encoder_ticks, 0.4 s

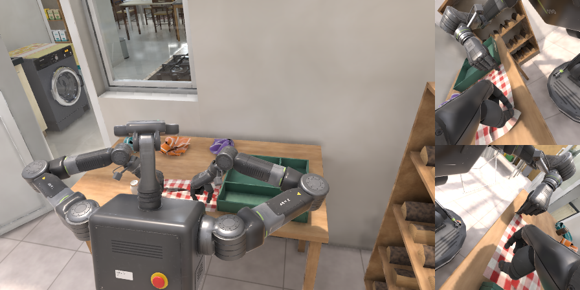R joints 105 48 -73 128 104 -66 -13, 385 -60 803, 0 1 -100, -5 100 1, 17, tips 14 25 124, 16 68 126, 6 44 74, -10 40 66, -22 39 59. L joints 114 64 -83 134 110 -61 -18, 377 128 804, 0 0 -100, -7 100 0, 0, tips 16 -39 123, 17 -53 124, 7 -45 63, -10 -43 56, -22 -42 51. Torso joints 91. Base. Camera -451 -347 1605, 82 21 -53, 20 -98 -6
3238,2593,1215,3508,3234,1298,1897,17,14,25,124,16,68,126,6,44,74,-10,40,66,-22,39,59,3346,2776,1106,3569,3302,1350,1848,0,16,-39,123,17,-53,124,7,-45,63,-10,-43,56,-22,-42,51,91,0,0,2048

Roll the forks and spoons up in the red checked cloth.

3216,2602,1206,3524,3208,1318,1902,19,15,24,124,15,71,126,6,44,74,-10,40,66,-21,39,59,3335,2776,1099,3576,3286,1360,1852,0,19,-66,111,22,-29,112,7,-45,63,-10,-42,56,-22,-42,51,91,0,0,2048
